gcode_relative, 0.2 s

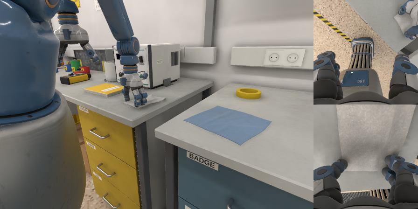R 506 -268 903, -2 0 -100, -80 -60 1, 73, tips 0 -49 116, 15 47 118, -15 47 117. L 439 -85 1082, 0 0 -100, 0 -100 0, 115, tips 0 72 116, 15 -71 117, -15 -71 117. Camera -198 -318 1135, 93 -7 -35, -9 -100 -4

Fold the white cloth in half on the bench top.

T1 G91 G1 X0.2 Y0.1 Z-1.3
